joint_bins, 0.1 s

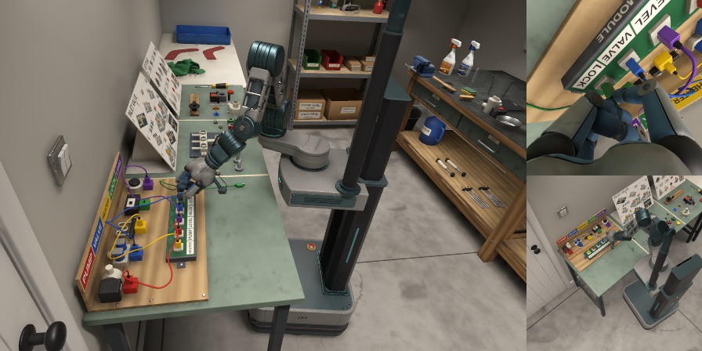R joints 22 -90 22 136 34 -2 52, 525 202 74, 66 12 -75, 73 13 67, 0, tips 0 21 128, 10 0 152, 0 -19 96, -10 0 151. Torso joints 585. Base. Camera 292 1101 834, -4 -80 -59, -100 -1 8

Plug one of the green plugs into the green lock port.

128 128 127 128 128 129 128 0 128 128 128 128 128 128 128 128 128 128 128 128 128 128 128 128
